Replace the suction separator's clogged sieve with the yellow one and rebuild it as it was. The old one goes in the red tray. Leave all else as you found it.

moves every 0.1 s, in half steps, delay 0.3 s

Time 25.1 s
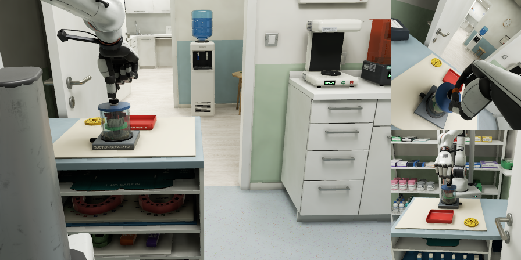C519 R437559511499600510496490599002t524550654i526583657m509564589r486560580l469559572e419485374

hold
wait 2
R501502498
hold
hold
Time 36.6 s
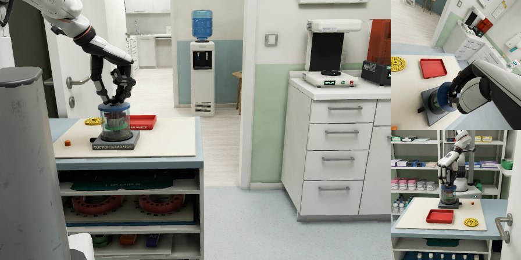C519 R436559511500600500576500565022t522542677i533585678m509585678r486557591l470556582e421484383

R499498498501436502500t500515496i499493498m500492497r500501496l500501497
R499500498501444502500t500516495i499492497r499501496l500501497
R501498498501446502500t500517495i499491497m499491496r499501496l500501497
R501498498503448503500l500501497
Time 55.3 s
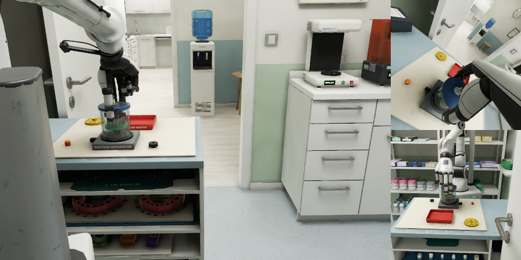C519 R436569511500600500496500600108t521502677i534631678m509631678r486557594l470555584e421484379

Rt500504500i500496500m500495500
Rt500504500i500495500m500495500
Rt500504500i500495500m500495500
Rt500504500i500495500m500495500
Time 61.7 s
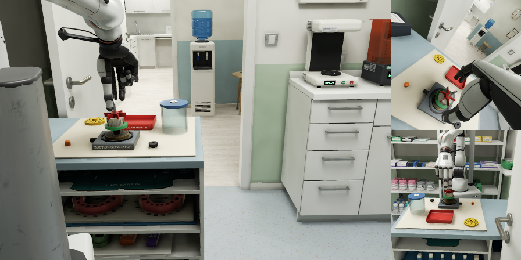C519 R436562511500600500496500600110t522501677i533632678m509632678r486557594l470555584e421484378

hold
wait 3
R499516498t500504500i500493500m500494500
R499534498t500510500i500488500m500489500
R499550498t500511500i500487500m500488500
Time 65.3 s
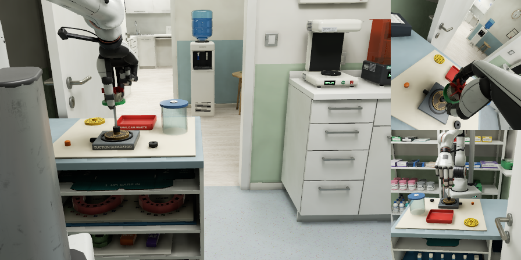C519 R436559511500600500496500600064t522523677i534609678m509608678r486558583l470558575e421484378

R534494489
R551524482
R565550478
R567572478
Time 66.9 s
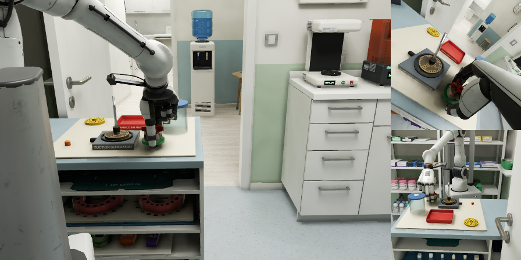C519 R467591501500600500496500600064t522523677i534609678m509608678r486560580l469559572e425484388

Rt501511499i499494499m500495499r500501500
Rt500504500i500498500m500498500
R500498500t500499500i500501500m500501500r500499500
Rt500499500i500502500m500501500r500499500
R499496498t500499500i500502500m500502500
R499492498t500498500i500502500m500502500
R500474500t500495500i500505500m500506500r500500502l500499502
R500452500t500495500i500506500m500507500r500497504
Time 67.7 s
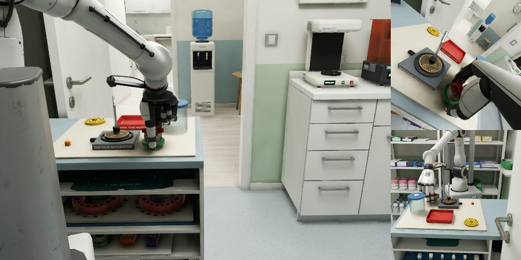C519 R467591501500600500496500600067t521521677i534610678m509609678r486559580l469559572e425484388

R500426500m500505500r500498508l501497507
R498412501r500499506l501499504
R492410502r500500504l502497505
R481422505r500500503l501498504
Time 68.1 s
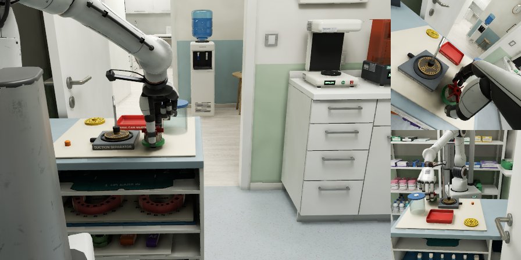C519 R467586501500600500496500600077t521517677i534615678m509615678r486558582l468558574e424484386

R457442516r500500503l501498504
R432458525r500500503
R415470531r500500503l500501502
R409476533r500500503
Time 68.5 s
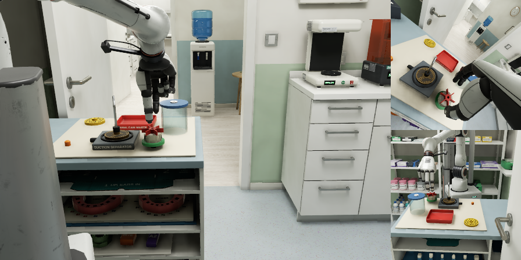C519 R465567501500600500496500600080t521516677i534617678m509617678r486557589l470555581e421484381

R415488529l500501502
R430502523
R452528515
R473550509
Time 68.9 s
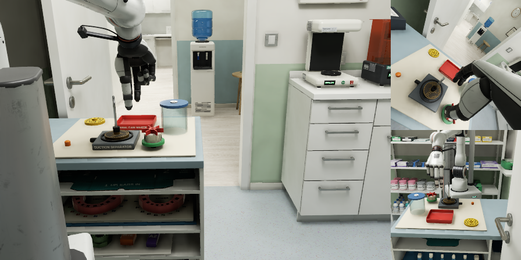C519 R448560508500600500497501600080t521516677i534617678m509617678r486557593l470555584e420484379

R488562503
R499558498
R501544498
R501528498
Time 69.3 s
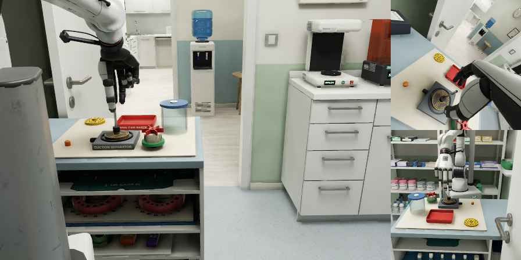C519 R436565512500600499496501600080t521516677i534617678m509617678r486557594l470555585e421484380

R501514498
hold
hold
hold
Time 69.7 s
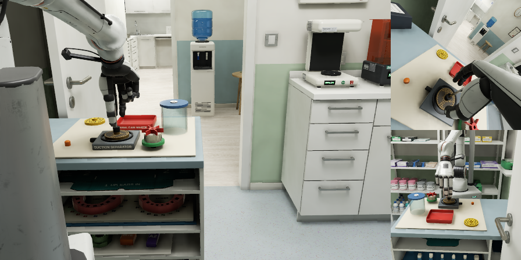C519 R436575512500600500496500600080t521516677i534617678m509617678r486557594l470555585e422484382

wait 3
R499516498t500505500i500495500m500495500
R499532498
R499538498t500505500i500495500m500495500
R500532500t500500499i500499500m499500500
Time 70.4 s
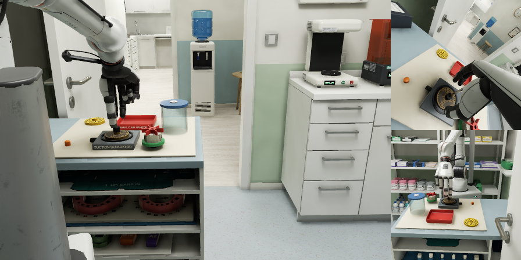C519 R436576512500600500496500600080t521516677i534617678m509617678r486557594l470555585e422484382

R502526499t500504500i500498500m500498500r500500499l500500499
R501516498t500501500r499500500l501500500
R499506498t500503500
Rt500508499i500495499m500496499r500501497l500501497
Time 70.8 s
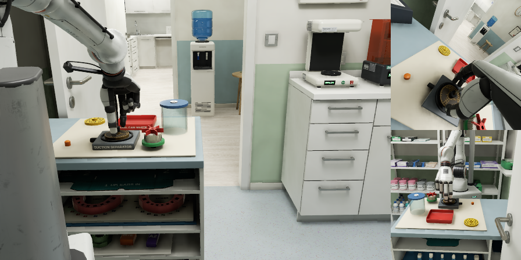C519 R436584512500600500496500600070t522520676i534612678m509612678r486557594l470555585e422484385

Rt499500500i500499500m499500500r501500500l500501500
Rt500498500i500501500m500501500r500500501l500500501
hold
R502502499
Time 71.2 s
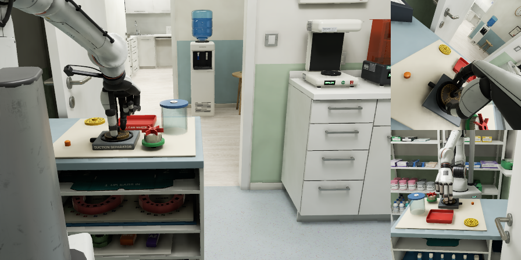C519 R436586512500600500496500600061t522526676i534608677m509608677r486557592l470556583e422484385

R502504499
R499506498
R500498500
R499498498
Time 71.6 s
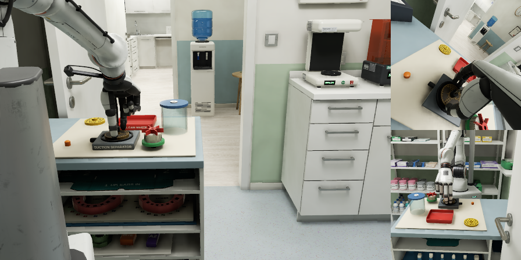C519 R436586512500600500496500600066t522523676i534610678m509610677r486557594l470556585e422484386

hold
hold
Rt500500501
hold
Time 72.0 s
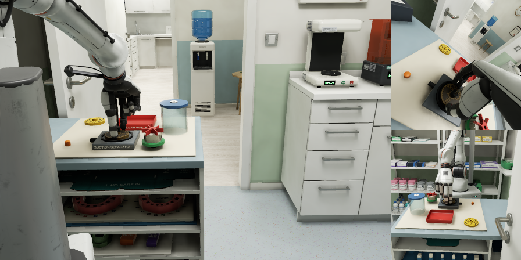C519 R436586512500600500496500600066t521523676i534610678m509610677r486557594l470556585e422484386

Rt500501500i500499500m500499500
Rt500505500i500496500m500496500
hold
Rt500505500i500495500m500496500
Rt500505499i500496500m500496500
Ri500496500m500496500
Rt500505500i500496500m500496500
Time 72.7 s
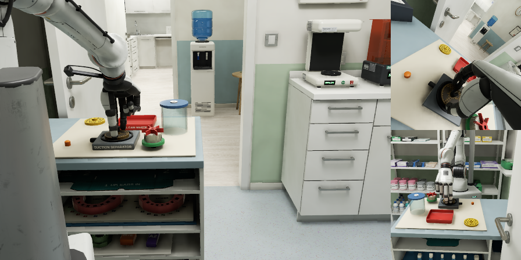C519 R436586512500600500496500600060t521525677i534607678m509607677r486557594l470556585e422484386

Ri500496500m500501500
Rt500499500i500495500
Ri500495500
Ri500495500
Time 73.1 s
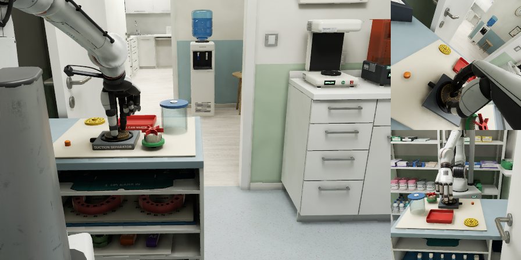C519 R436586512500600500496500600053t521528677i534602678m509604678r486557594l470556585e422484386

Rt500499500i500495500
Ri500495500
Rt500505500i499498500m500498500r500500499l500500499
Rt501511499i499496499m500495499r500500496l501500496
Rt501516498i499493498m500493499
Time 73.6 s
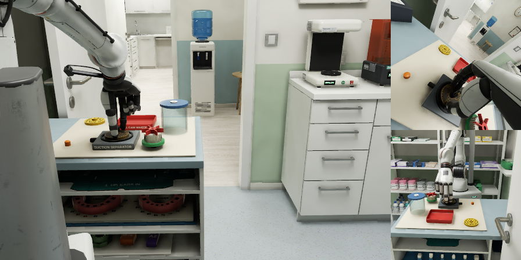C519 R436585512500600501496499600053t521527676i534597678m509605678r486557594l470556585e422484385

Rr500500496l501501496
Rr500500496l501501496
Rm500495498r500501496
Rr500501496l500501497
Rr500501496l500501497
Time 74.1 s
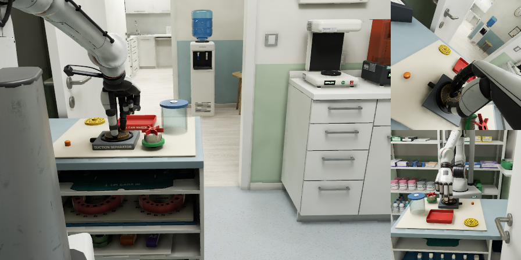C519 R436585512500600500496500600051t521529677i534598678m509603678r486557590l470556581e422484385

R499502498
R499488498r500501496l500501497
R500468500
R500438500
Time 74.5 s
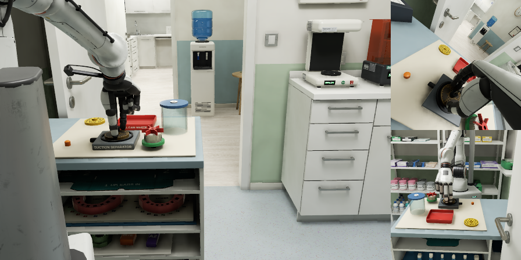C519 R436585512500600500496500600051t521529677i534598678m509603678r486558585l470558576e422484385

R500416500r499502498l500501498
R500400500
R500394500
R500398500
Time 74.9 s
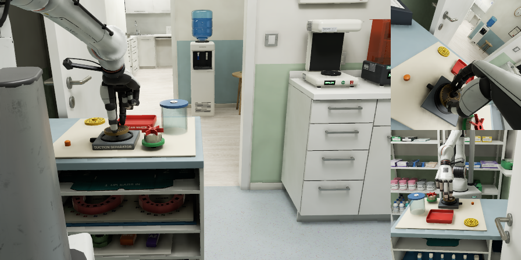C519 R436579512500600500496500600051t521529677i534598678m509603677r486558581l469559574e422484383

R500406500
R501422504
R501438510
R502466524
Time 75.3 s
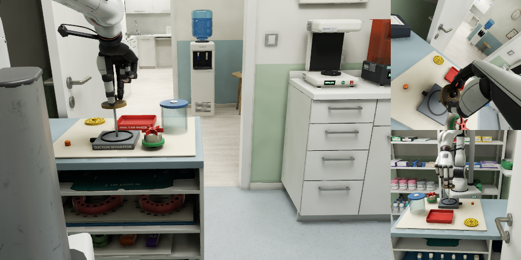C519 R436557512500600501496499600051t521529677i534598678m509604677r486560580l469560572e421484379

R505494540
R507522558
R509540572
R511558580
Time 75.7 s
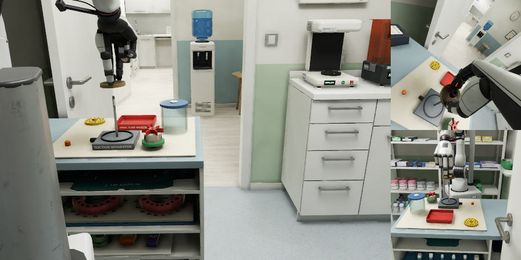C519 R436543514500600500496500600051t521529677i534598678m509604677r486560580l469560572e421484381

R511570578502500499500
R509580572
R507580564
R508578560
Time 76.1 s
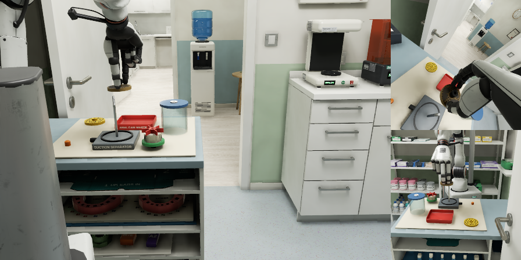C519 R438551529500600499496501600051t521529677i534598678m509604677r486560580l469560572e424485396

R507574556
R506562544
R503548534
R502534524
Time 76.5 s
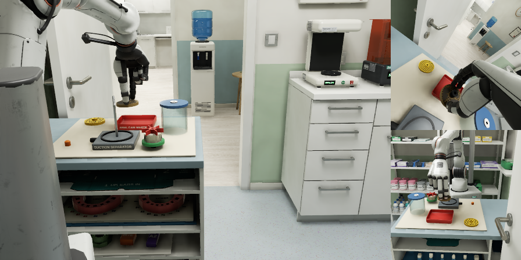C519 R440569545500600498496502600051t521529677i534598678m509604677r486560580l469560572e427490413

R502520516
R502508506
hold
R499498498
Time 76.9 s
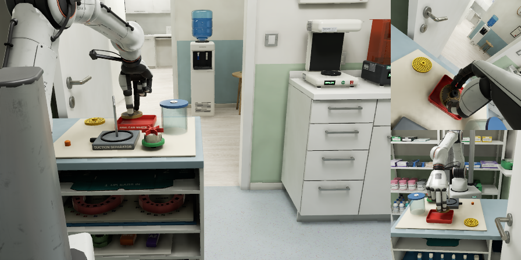C519 R441580553500600499496501600051t521529677i534598678m509604677r486560580l469560572e429494422

hold
hold
hold
hold
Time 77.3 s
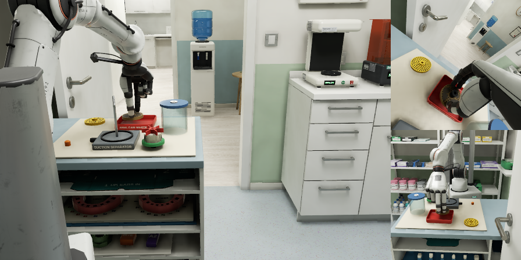C519 R441582554500600500496500600051t521529677i534598678m509604677r486560580l469560572e429495423

hold
hold
R499496496
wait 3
R507498504
R515498508
R515500508
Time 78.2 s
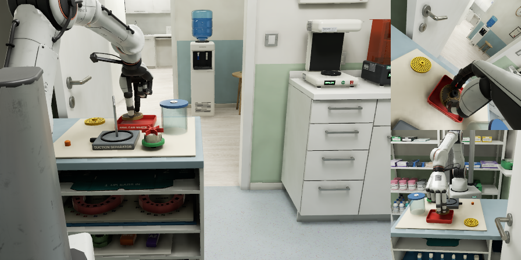C519 R441581554500600500496500600051t521529677i534598678m509604677r486560580l469560572e429495423

R508498506
hold
hold
R501498498
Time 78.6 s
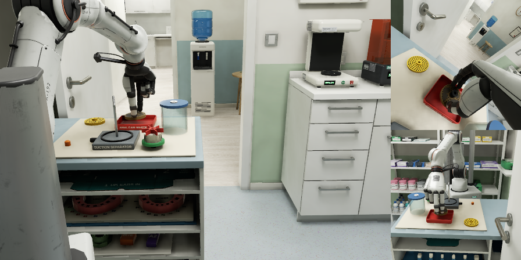C519 R444582556500600500496500600051t521529677i534598678m509604677r486560580l469560572e430496425

hold
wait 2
R499510496
R501526496
R501532496
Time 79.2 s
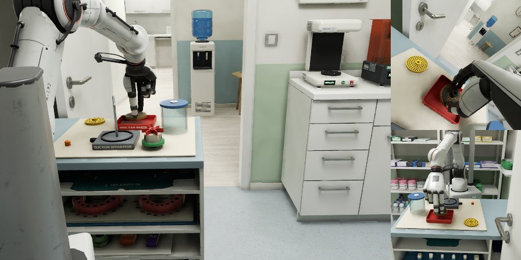C519 R444582557500600500496500600051t521529677i534598678m509604677r486560580l469560572e430496425

R501528496
R499520496
R499514496
hold
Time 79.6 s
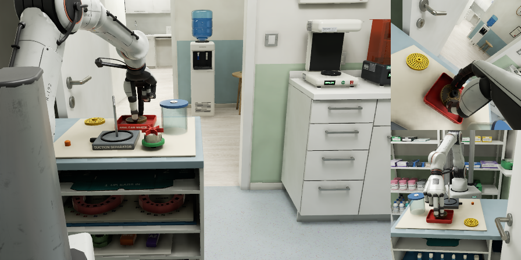C519 R444587556500600500496500600051t521529677i534598678m509604677r486560580l469560572e430497426

hold
Rt501513498i499494499r500501501l501499501
Rt501507498i499500499m500499499r500499505l502497504
Rt500499499i499507499m500503500r500497512l501498507
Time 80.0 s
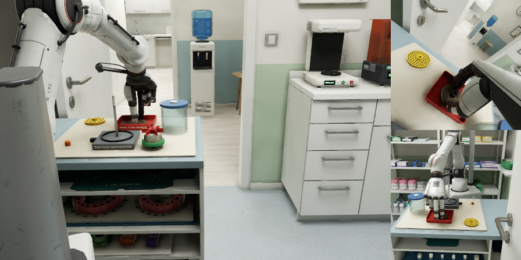C519 R444589556500600500496500600051t521529677i534598678m509603677r486560580l469560572e430497427

R499498498t500497500i500509500m500504501r500499508l501498507
Rt500495501i500509501m500504501r500499504l500499504
R499492498t500497501m500502501r500500503l500500502
R501472498i500501500m500502500l500500502
R498452499r500500503l500500502
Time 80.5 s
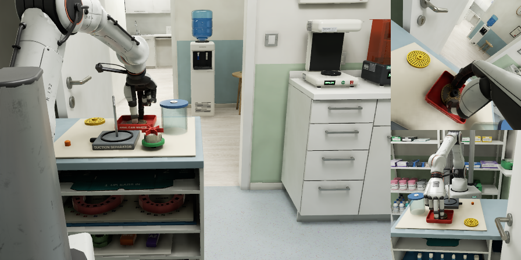C519 R444590556500600500496500600055t521528676i534604678m509606678r486558589l469557579e430497427

R488444501r500500502l500500502
R472452505m500499500l501500502
R445474513
R419494522l501499501
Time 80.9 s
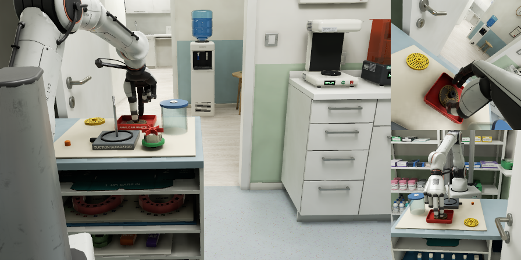C519 R444584556500600500496500600062t521525677i534608678m509608678r486557592l469556582e430496425

R402508527l500499501
R398512528
R400512527
R403510526
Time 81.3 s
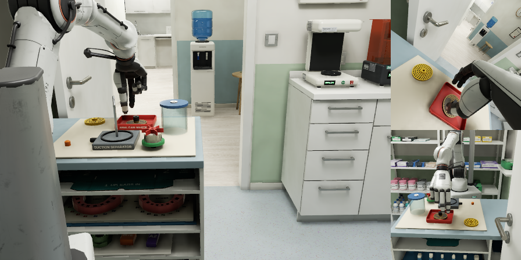C519 R433579560500600500496500600061t521525677i534608678m509607678r486557594l470556584e427496426

R416510521l501500500
R436510515
R463512510
R485516504
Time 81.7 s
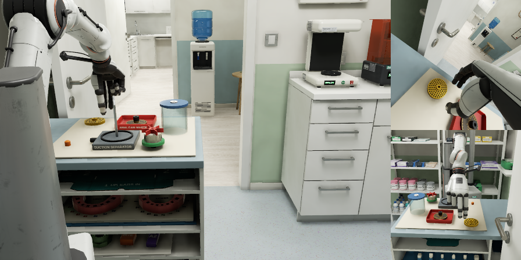C519 R411581566500600499496501600061t521525677i534608678m509607678r486557594l469555584e420500432

R496508499
hold
R501498498
hold
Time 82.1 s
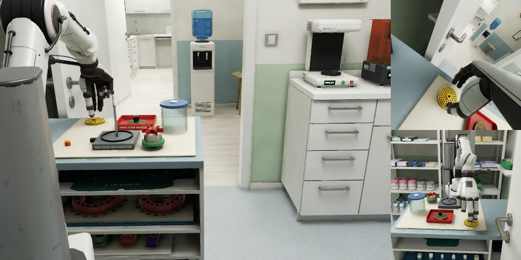C519 R401585569500600500496500600061t521525677i534608678m509607678r486557594l470555584e416502435

hold
hold
hold
R501514498t500498500i500502500m500503500
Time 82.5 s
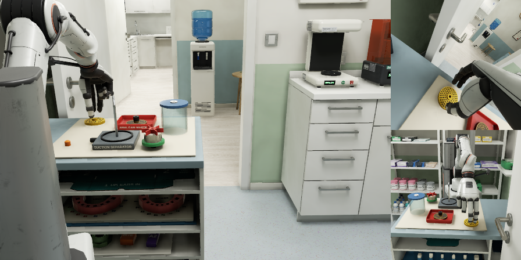C519 R401585569500600500496500600061t521525677i534608678m509607678r486557594l470555584e416502435

R503528497
R503530497
R502518499
hold
R501502498
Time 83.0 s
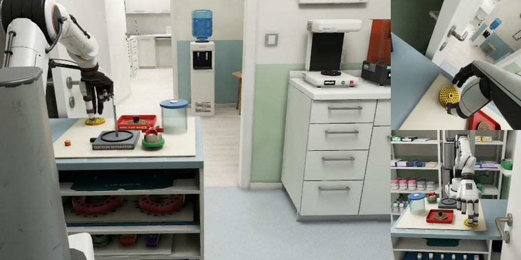C519 R401588569500600500496500600064t521524677i534609678m509610678r486557594l470555584e416503436

hold
Rt501499500
Rt500504500i500497500m500497500
Rt500506500i500495500m500495500
Ri500495500m500495500
Ri500495500m500495500
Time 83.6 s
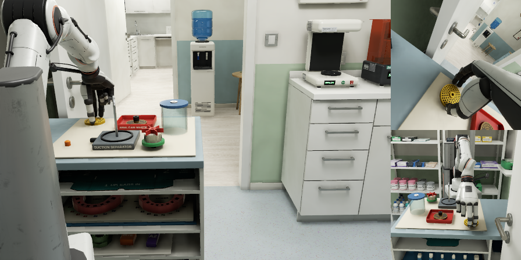C519 R401591569500600500496500600066t521523677i534610678m509610678r486557594l470555584e416503436

Rt500505500i500495500m500495500
Rt500505500i500494500m500495500
Rt500506500i500494500m500500499
Rt500502500i500494500m500501500
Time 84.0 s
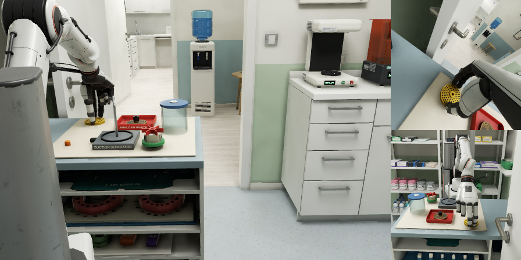C519 R401591569500600500496500600057t521526677i534604678m509604678r486557594l470555584e416503436

Rt500502499i500494500
Ri500493499
R499504498499500498500t501506499i499497499m500498499
Rt501513499i499495499m500496499r500500497l500501498
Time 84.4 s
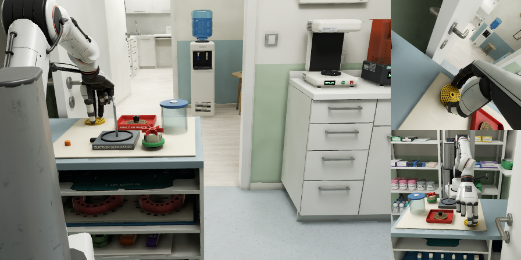C519 R401590569500600500496500600052t521528677i534599678m509603678r486557594l470555584e416503436

R501504496t501519497i499493498m500493498r500500496l501500496
Rt502520496i499491498r500500496l501501496
Rr500500496l501501496
Rr500500496l501501496
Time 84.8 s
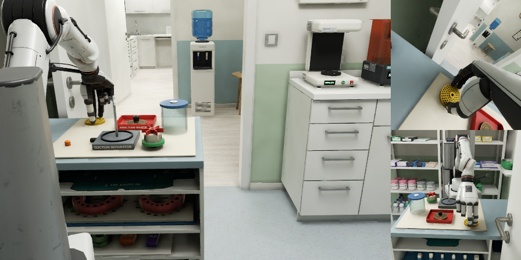C519 R401590569500600500496500600051t521527677i534597678m509602677r486557593l470556584e416503436

Rr500501496
Rr500501496l500501497
Rr500501496l500501497
R501500498
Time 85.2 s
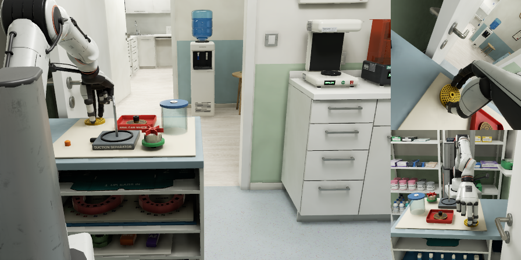C519 R401590569500600500496500600051t521528677i534597678m509602678r486557587l470557578e416503436

R501480496r499501497l500501497
R504456491
R514436475r499502498
R527430455
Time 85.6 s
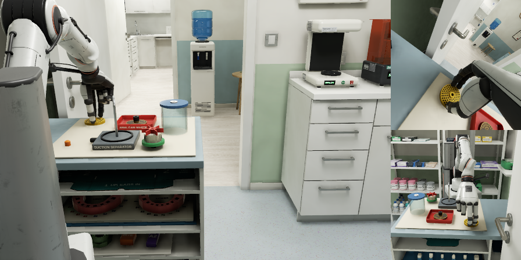C519 R401590569500600500496500600051t521528677i534598678m509602678r486558583l470558575e416503436

R539432436
R546436425r500502499l500501500
R550436418
R548438419
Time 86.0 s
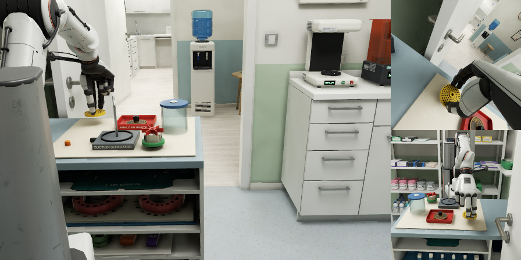C519 R404579564501600500496500600051t521528677i534598679m509603678r486560580l469559573e418498429

R549440420
R549440420
R550438418
R550440418
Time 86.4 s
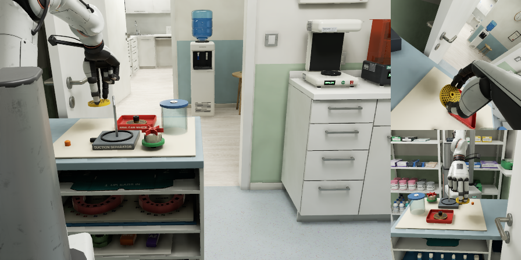C519 R415565547501600501496499600051t521528677i534598679m509603678r486561580l469560572e421489411

R550450418
R547464421
R541480431
R535494445
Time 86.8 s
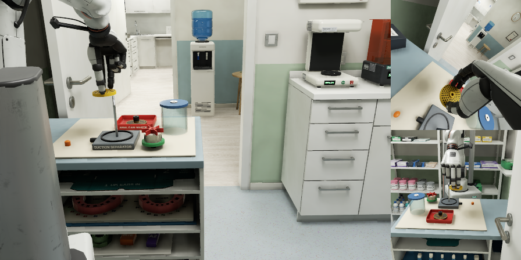C519 R425553529501600502496498600051t521528677i534598679m509603678r486561580l469560572e422485393

R524504465
R513508480
R504506493498500501500
R501502498
